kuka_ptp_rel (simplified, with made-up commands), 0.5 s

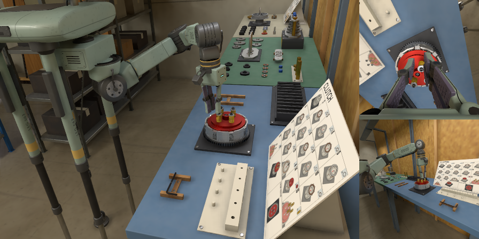R joints -52 108 70 111 69 100 51, 655 -56 155, 6 0 -100, -90 42 -6, 19. Torso joints 617. Base. Camera 834 -919 605, -29 82 -49, 95 29 -8

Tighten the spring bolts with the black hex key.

PTP_REL {A1 13.16, A2 2.24, A3 2.27, A4 14.27, A5 11.46, A6 -6.62, A7 -38.05}
GRIP(16.0)
